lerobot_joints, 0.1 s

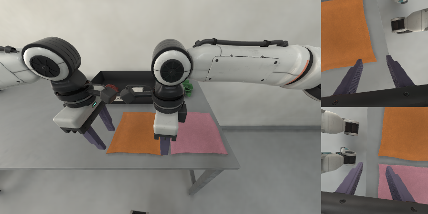R joints 102 13 -86 108 103 -92 6, 336 11 147, 0 0 -100, 100 0 0, 58. L joints 99 58 -82 130 103 -99 -17, 334 214 147, 1 0 -100, -100 0 -1, 60. Torso joints 300. Base. Head 6 43. Camera 153 8 474, 73 7 -68, 10 -100 0
{"right_j1.pos": 102.2, "right_j2.pos": 12.7, "right_j3.pos": -86.5, "right_j4.pos": 108.4, "right_j5.pos": 103.4, "right_j6.pos": -91.8, "right_j7.pos": 6.2, "right_grip.pos": 45, "left_j1.pos": 99.1, "left_j2.pos": 57.8, "left_j3.pos": -82.1, "left_j4.pos": 129.9, "left_j5.pos": 103.4, "left_j6.pos": -98.5, "left_j7.pos": -16.8, "left_grip.pos": 47, "t1.pos": 300.0, "forward.pos": 0.0, "left.pos": 0.0, "turn_left.pos": 0.0, "pan.pos": 5.7, "tilt.pos": 43.0}

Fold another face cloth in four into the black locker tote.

{"right_j1.pos": 102.1, "right_j2.pos": 12.8, "right_j3.pos": -86.5, "right_j4.pos": 108.6, "right_j5.pos": 103.2, "right_j6.pos": -91.6, "right_j7.pos": 6.2, "right_grip.pos": 45, "left_j1.pos": 99.1, "left_j2.pos": 57.6, "left_j3.pos": -82.1, "left_j4.pos": 129.8, "left_j5.pos": 103.4, "left_j6.pos": -98.6, "left_j7.pos": -16.8, "left_grip.pos": 47, "t1.pos": 300.0, "forward.pos": -0.2, "left.pos": 0.0, "turn_left.pos": 2.3, "pan.pos": 5.8, "tilt.pos": 42.9}
